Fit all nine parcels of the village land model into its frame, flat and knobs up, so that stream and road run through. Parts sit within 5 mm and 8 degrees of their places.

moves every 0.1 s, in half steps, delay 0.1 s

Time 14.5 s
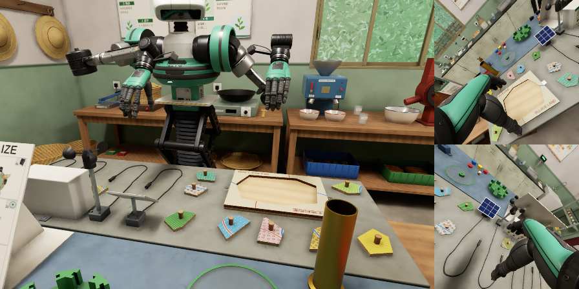C520 R436548458500600500472500404096t515488623i521606624m504606625r487607622l472604602e364510513 L545542458501600500528500596096t515512623i521394624m504394625r487393622l472396602e565549542

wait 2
Li501500500r500511501l500502501
Li502500500m501500500r500542494l502524507
Li502500500m502500500r502563467l506554496
Lr503549448l507560468
Lr502521458l505536455
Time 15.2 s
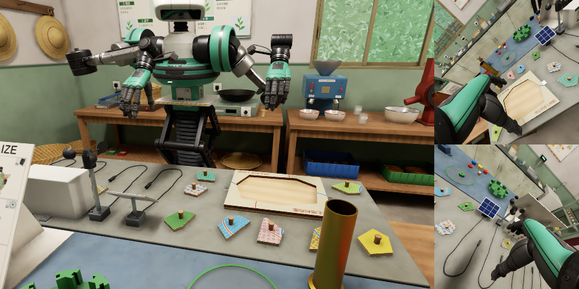C520 R436548458500600500472500404096t515488623i521606624m504606625r487607622l472604602e364510513 L545542458501600500528500596096t515512623i523394624m506394625r489458589l477452596e565549542

Ll501510466
Ll500499485
Li500502501r500499495
R493498502 L507500498500498500500t500494501i500509501m500506500r500499496l501499497
R481498505500502500500 L521502494500494500500t500489501i500514501m500512500
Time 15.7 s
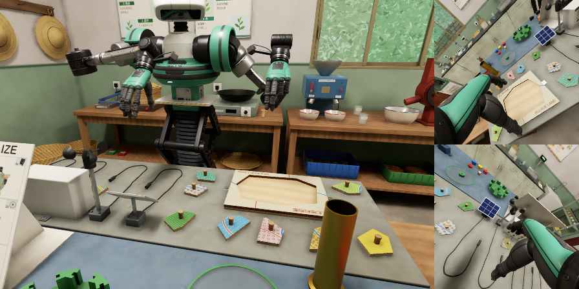C520 R435548458500600500472500404096t515488623i521606624m504606625r487607622l472604602e364510514 L546542458501600500528500596096t515511623i523398625m506395625r490460567l479461560e565549542

R457498511500504500500 L544516487500486500500t500488501i501512500m500512500l500500499
R431498518500504500500 L569536479500478500500t500487500i501510500m500512500
R404498525500506500500 L595558469500470500500t500488500i500511500m500512500
R384498532500508500500e418490588 L616574463500464500500t500487500i500511500m500512500
R374500534500510500500e418484604 L628586460498460499500t500488500i500511500m500512500
